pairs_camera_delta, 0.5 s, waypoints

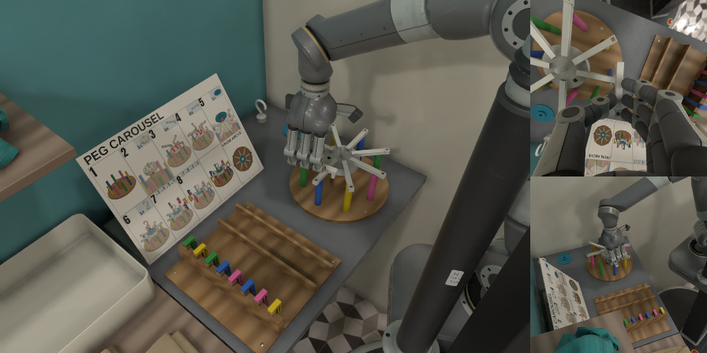R 108 -44 981, 3 75 66, -46 60 -66, 5, tips 0 -14 174, 30 13 177, 0 14 178, -30 15 177. Base. Camera 847, -4 -70 -71

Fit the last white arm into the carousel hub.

position x=-2 y=-36 z=+71 rotation rx=-3.1 ry=-23.0 rz=-20.6 grip=-5 thumb thumb_x=+0 thumb_y=+29 thumb_z=-16 index index_x=+0 index_y=-15 index_z=-6 middle middle_x=+0 middle_y=-19 middle_z=-9 ring ring_x=+0 ring_y=-16 ring_z=-7 | base forward=+0 left=+0 turn_left=+0.0
